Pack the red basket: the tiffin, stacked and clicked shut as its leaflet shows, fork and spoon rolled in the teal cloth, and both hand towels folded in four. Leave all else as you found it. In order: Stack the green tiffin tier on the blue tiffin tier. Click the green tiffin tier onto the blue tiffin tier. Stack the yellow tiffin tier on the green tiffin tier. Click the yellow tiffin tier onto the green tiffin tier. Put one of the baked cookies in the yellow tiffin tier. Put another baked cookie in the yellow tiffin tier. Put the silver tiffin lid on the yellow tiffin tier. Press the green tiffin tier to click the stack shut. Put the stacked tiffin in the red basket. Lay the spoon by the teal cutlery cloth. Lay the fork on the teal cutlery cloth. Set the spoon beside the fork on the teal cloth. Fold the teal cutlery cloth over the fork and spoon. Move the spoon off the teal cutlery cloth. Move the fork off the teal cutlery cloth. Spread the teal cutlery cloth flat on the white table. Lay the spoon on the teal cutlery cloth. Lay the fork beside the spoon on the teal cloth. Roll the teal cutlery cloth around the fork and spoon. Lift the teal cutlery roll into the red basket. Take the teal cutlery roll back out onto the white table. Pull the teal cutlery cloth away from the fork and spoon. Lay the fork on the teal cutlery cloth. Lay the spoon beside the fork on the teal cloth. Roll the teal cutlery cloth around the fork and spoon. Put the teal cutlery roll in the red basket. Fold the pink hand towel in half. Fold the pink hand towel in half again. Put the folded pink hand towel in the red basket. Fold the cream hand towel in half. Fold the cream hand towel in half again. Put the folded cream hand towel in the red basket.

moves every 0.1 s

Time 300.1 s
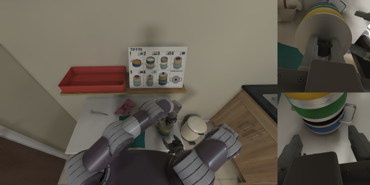C548 R563721324478558578596500527090e609631299 L559693344500600500527500404025e514597308 E500548

L498503499
L498503498
L499502498
L499501499
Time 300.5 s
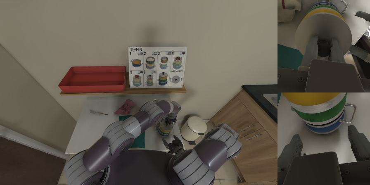C548 R563721324478558578596500527090e609631299 L559695343500600500527500404025e514599308 E500548

L499500499
L499500499
L499500499
L499500499
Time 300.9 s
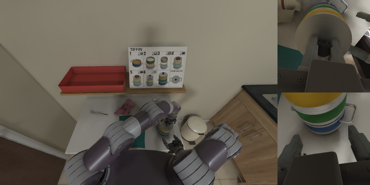C548 R563721324478558578596500527090e609631299 L559696343500600500527500404025e515600308 E500548

L499500499
L499500499
L499500499
L499498499
hold
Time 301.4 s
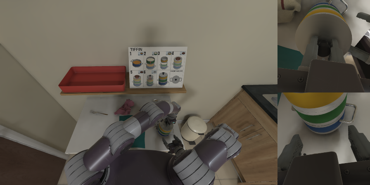C548 R563721324478558579596500527090e609631299 L559697344500600500527500404025e515600308 E500548

hold
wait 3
L499499499500500500510
L498499499500500500509
hold
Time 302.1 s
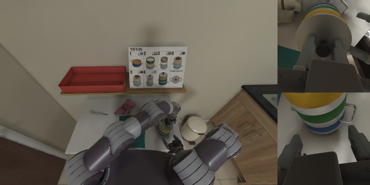C548 R563721324478558579596500527090e609631299 L559697344500600500527500404035e515600308 E500548

hold
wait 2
L498505498
L497510498
L496513498
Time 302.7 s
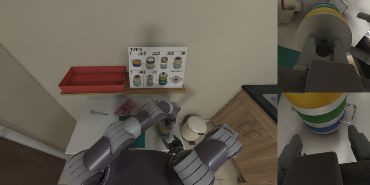C548 R563721324478558579596500527090e609632299 L559697344501600500527500404034e515600309 E500548

L496515498
L501500501500500500500
hold
hold
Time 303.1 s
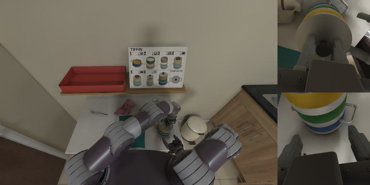C548 R563721324478558579596500527090e609631299 L559697344500600500527500404034e515601308 E500548

hold
hold
L498499498
L497499498500500500467
hold
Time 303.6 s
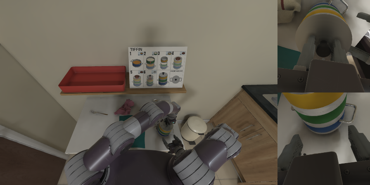C548 R563721324478558578596500527090e609631299 L559697344500600500527500404032e515600308 E500548

hold
hold
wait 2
L499496499
L499493499500499500500
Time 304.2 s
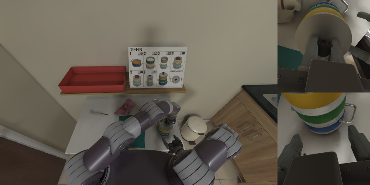C548 R563721324478558578596500527090e609631299 L559697344500600500527500404025e514600308 E500548

L500490499
L499491499
L500490499
L499489499
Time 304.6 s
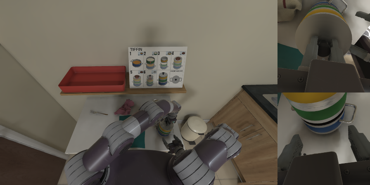C548 R563721324478558578596500527090e609631299 L559694343500600500528500404025e514598308 E500548

L499491499
L499495499
hold
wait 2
L499500499
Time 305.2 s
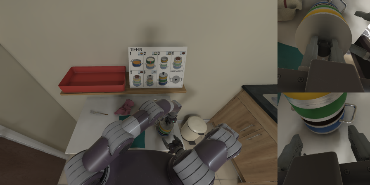C548 R563721324478558578596500527090e609631299 L559692343500600500528500404025e514596307 E500548

L499502499
L499504499
L499503499500501501500
L499502499
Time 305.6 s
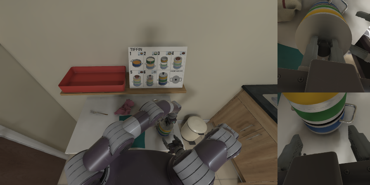C548 R563721324478558578596500527090e609631299 L559695343499600500527500404025e514599308 E500548

L500501499
L499501499
L499500498
L499500499
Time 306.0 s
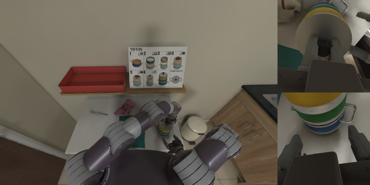C548 R563721324478558578596500527090e609631299 L559696343499600500527500404025e515600308 E500548

L499500499
L498500499
L498500499
L499497499
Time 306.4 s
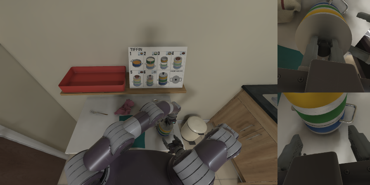C548 R563721324478558579596500527090e609631299 L559697344500600500527500404025e515600308 E500548

hold
hold
L499498499
hold
hold
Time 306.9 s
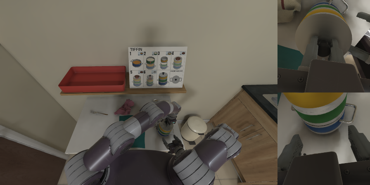C548 R563721324478558578596500527090e609631299 L559697344499600500527500404025e515600308 E500548

L499499499500500500516
hold
hold
hold
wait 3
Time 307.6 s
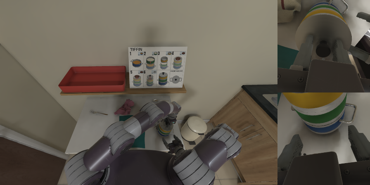C548 R563721324478558578596500527090e609631299 L559697344499600500527500404041e515601308 E500548

R501496501500497500500 L498491498500501499512
R503493504501494500504 L497483499500502499532
R505490506501490500500 L496479499501504498500
R506490507500488500500 L494481499501506498507
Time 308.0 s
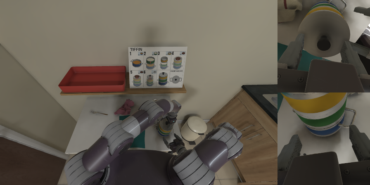C548 R564719325473557577595500532094e611627299 L559692344501600500525500403073e514595308 E500548

R507491506500487500500 L491486501500508495500
R507493505500486499500 L488493502500509493508
R507494504500486499500 L485497503501510491500
R506495504499487499500 L484497504501511491507
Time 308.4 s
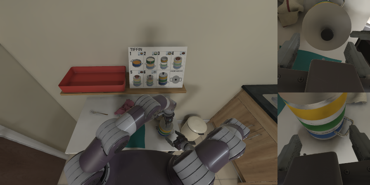C548 R567716328458558570585500552094e613618300 L554688345511599501511500401088e509587309 E500548

R506496503499487499500 L484497504500511491500
R505498503499487500500 L485499503500510491500
R505499504500487500500 L486502502499509490500
R504499505500488499500 L488504502499508490500
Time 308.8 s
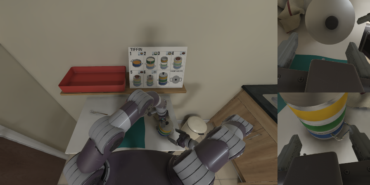C548 R570715330446559560574500567094e614614302 L548688346524597499496499400094e502583312 E500548

R503499505499489499500 L488509502498508489500
R503499505499489499500 L488514502498508489500
R503500505499489499500 L489517502498509489500
R502500505499489499500 L490519501499509489500
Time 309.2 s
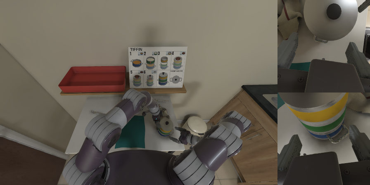C548 R572715333438560550562500578094e612612306 L544694348538592492484498401094e496588316 E500548

R501500505500489499500 L492520500499508489500
R501500506500489499500 L495522499499507489500
R499500506499490499500 L498523499498507489500
R498501506499490498500 L500524499498506490500
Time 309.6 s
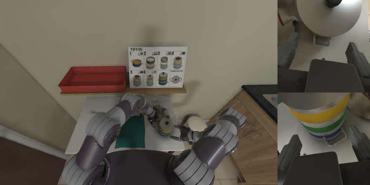C548 R573716335432561540551500586094e610611310 L542702348549586487475500403094e491600320 E500548

R497503507499489498500 L503526499497504491500
R497504507499489498500 L505527498497503492500
R497504505500491499500 L506524498498502493500
R497502504500494499500 L505518498499502495500
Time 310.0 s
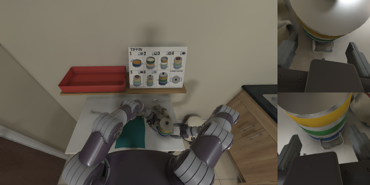C548 R572718338428564527535500593094e606613314 L545714348559578480468500405094e489615323 E500548

R497500501500497499500 L502509498500501497500
L500502499
R499499499
hold
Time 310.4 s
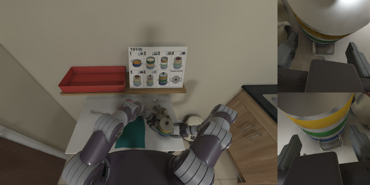C548 R571718339428564525533500594094e605613315 L545717348561576479467500406094e489619323 E500548

hold
hold
hold
R497499499 L501499498
R494499500 L504499498
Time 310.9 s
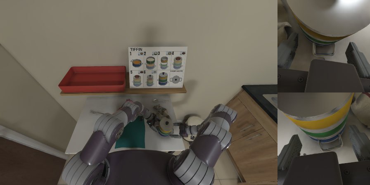C548 R571718339428564525533500594094e605613316 L546717348561576479467500406094e489619323 E500548

R493499501 L505499498
R494499502 L505498498
R494499502 L505498497
R494499501 L505498497
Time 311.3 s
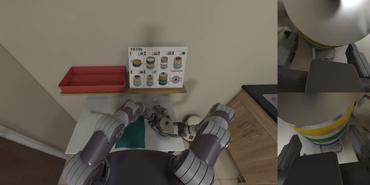C548 R568718340428564525533500594094e604613317 L548716347561576479467500406094e490619322 E500548

R494499501 L505498497500500501500
R494499501 L505499498
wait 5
R498499500 L500499498
L501499498
R497499500
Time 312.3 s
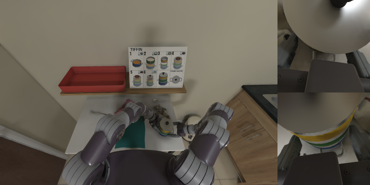C548 R567718341428564525533500594094e603613318 L550716347560577479467500406094e492619322 E500548

L502499498
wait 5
R496499500 L502499497
R495499500 L503499497
R494499501 L504499497
hold
hold
hold
L504499496
R494500500
hold
hold
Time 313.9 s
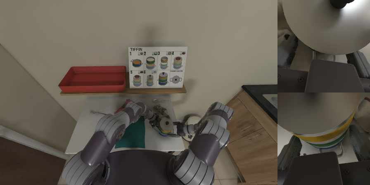C548 R567718341428565525533500594094e602612318 L550716347560578479467500405094e492618321 E500548

R493500501 L505499496
R492500501 L506499496
hold
R491501501 L507499495
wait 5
L507500495
hold
L507501496
hold
hold
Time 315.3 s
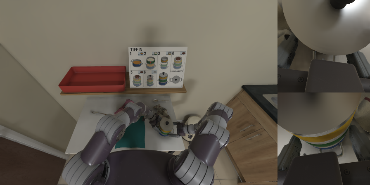C548 R567718341428565525533500594094e602612319 L551716347560578479467500405094e493619322 E500548

hold
hold
hold
hold
R491502501 L507501495
hold
hold
R491503501
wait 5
L507502495
hold
hold
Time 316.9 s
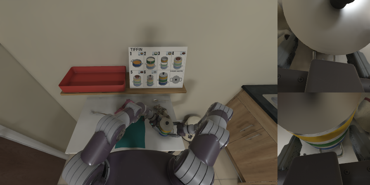C548 R567718341428565525533500594094e603613319 L551716348560577479467500405094e493619322 E500548

L507503495
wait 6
R491504501
L508503495
R490504501
R490504501
hold
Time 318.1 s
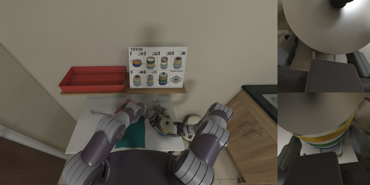C548 R567718341428565526533499594094e603613319 L551716348560577479467500406094e493619322 E500548

hold
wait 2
R491503501 L507502496
R492502500 L506501496
R493501500 L505500496
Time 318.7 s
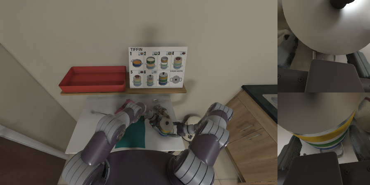C548 R567718341428565525533500594094e603613319 L551717348560577479467500406094e493619322 E500548

R495500499 L504499497
R496500499 L502499497
R498499498 L501498498
R499499498 L499498498
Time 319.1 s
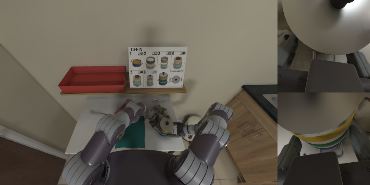C548 R567718341428565525533500594094e603613318 L550717347560577479467500406094e492619321 E500548

R501499497 L497498499
R503499497 L495498500
R505499496 L492499501
R507499496 L491500502
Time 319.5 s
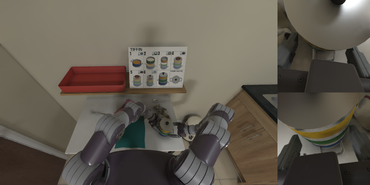C548 R568718340428564525533500594094e604613317 L549716347560577479467500406094e491619322 E500548

R508500497 L491500502
R505500498 L494499501
hold
hold
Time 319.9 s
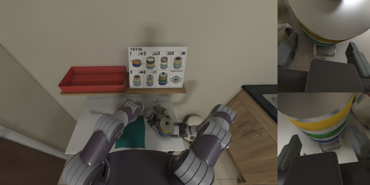C548 R570718339428564525533500594094e605613316 L547716348560577479467500406094e490618323 E500548

hold
hold
hold
L499500499
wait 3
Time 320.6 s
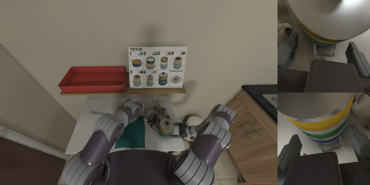C548 R570718339428564525533500594094e605613316 L546717348560577479467500406094e490619323 E500548

R501498499 L494491501501498501500
R503498498500501500500 L489482504502497502497
R506497497 L485474505503495504500
R508496497500501500500 L483472502503494506497
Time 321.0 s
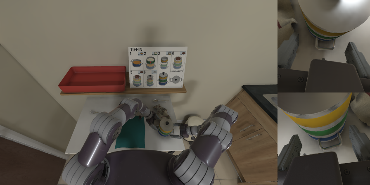C548 R573718338428564526534500594094e606613315 L542709350558580485473502404090e488610322 E500548

R510495496500501500500 L485475496501492509500
R509495495500502500500 L488482488499491510500
R509495493500503500500 L490491480497490511500
R508494492500503499500 L489498474495490511496
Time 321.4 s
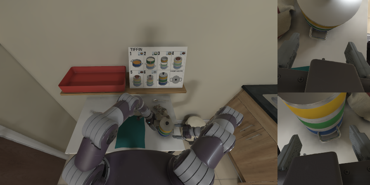C548 R577716337429564528537500593094e609612312 L537703344548587490486496401086e489596318 E500548

R508494491500504499500 L488505469493491510500
R507494490499505499500 L487510467491491510496
R507494488499507499500 L486511467491491511500
R508493487499508498500 L486509469492491511496
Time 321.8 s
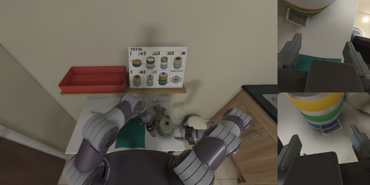C548 R580714332433566534545500589094e612608307 L532707331536592485501483401078e493593315 E500548

R508492486499508498500 L486505471493491511500
R507492485499508498500 L486502473494491512496
R505492484499509498500 L488500477496491512500
R502493483499510498500 L491499481497490511496
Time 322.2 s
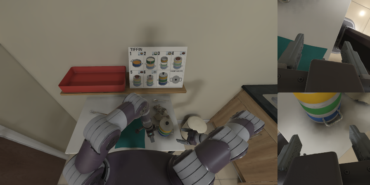C548 R584711326439568541556500583094e616603301 L527709321523596482518478404070e497590313 E500548

R499492482499511498500 L494495486498489511500
R497492482498512498496 L496491491500489511497
R495492487498513498500 L502487497502488509500
R494492492498513498491 L508485503504487508497
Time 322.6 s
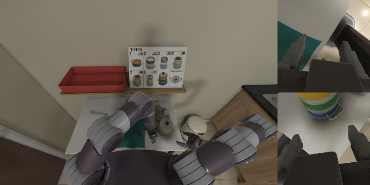C548 R583708320450571550570500571081e618599294 L527705319512598486537482409064e502585310 E500548

R494493498498512498500 L514481510506487505500
R495494501498512499494 L520478514508487503497
R495494502499511499500 L525474518509487500500
R496495501499509499495 L527472519509488499500
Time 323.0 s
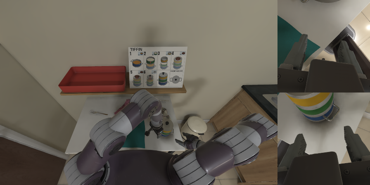C548 R581706320460573555581500558070e616596293 L536695325510599499554493416061e506578306 E500548

R497496500499508499500 L528471520508489498500
R497496500499508499496 L527472519508490496497
R498496500499507499500 L519480514509492494500
R498497499499505499500 L510489508509495492500
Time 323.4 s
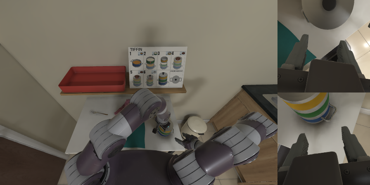C548 R580705321466574558587500550066e614595294 L545686332514598510563499423058e507572302 E500548

R499497499499504499500 L504497503508498491500
R498498499499503500500 L503498503508499490500
R498498499500503500495 L501499502508500491496
R499498499500503500500 L501499501508501491500
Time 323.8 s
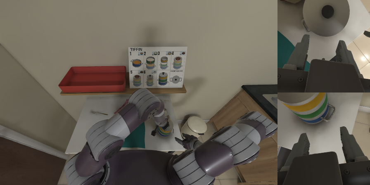C548 R580704320470575559589500546061e614594294 L547685334527594522565499424054e506571301 E500548

R499498499500503500500 L501500500508501491500
R499498499500503500500 L501500501509500490500
R499498499500503499495e502500502 L502500502509500489497
R499498499499503499500 L502501500508501489500
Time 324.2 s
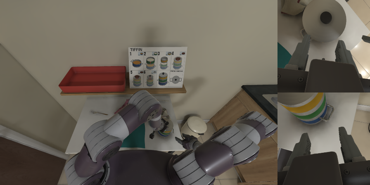C548 R580704320473576560591500541056e614595294 L548686335541584534564500423051e506573300 E500548

L502501500507502491500
R499499499500502500500 L500501502506501493500
R499498498500502500500 L500500503506500493500
R499498498500503500500 L502502503507501491500
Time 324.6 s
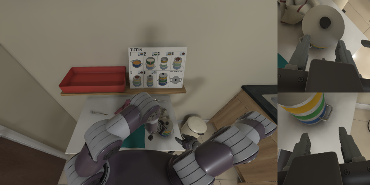C548 R580704320475576560592500538056e614595295 L549687336551576541563500422051e506576301 E500548

R499498499500503500495 L504504504509502489497
R499497499499504500500 L506505505509502488500
R499497499499504500500 L506505506509502487500
R500498499 L505504505508502489500
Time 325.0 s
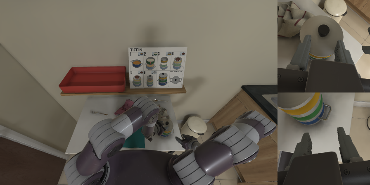C548 R580704320478577561594501533051e613594295 L552689338563561548561500420048e507585304 E500548

R500499498500502499500 L503504503507501491500
L501502501
hold
hold
hold
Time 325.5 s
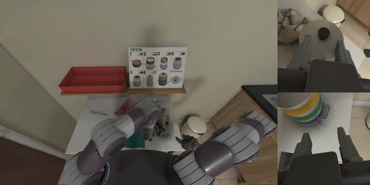C548 R580704320480577561595500532051e613595295 L553690339567555550560500420048e508591305 E500548

L502502501
L506504504500501500497
R499499500 L510505506
L511506508501500500497
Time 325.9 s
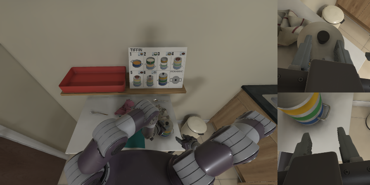C548 R580704320480577561595500532051e613595295 L555692341567555550560500420045e509593306 E500548

L511506508
L510504507500500500496
L508502506
L506502505
